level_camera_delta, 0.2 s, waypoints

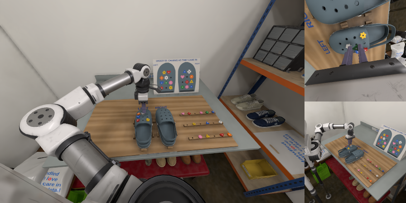R -48 427 410, 1 98 -18, 7 -18 -98, 17. Base. Camera 570, 0 66 75, 100 0 0

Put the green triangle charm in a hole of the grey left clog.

R491502500500500500483
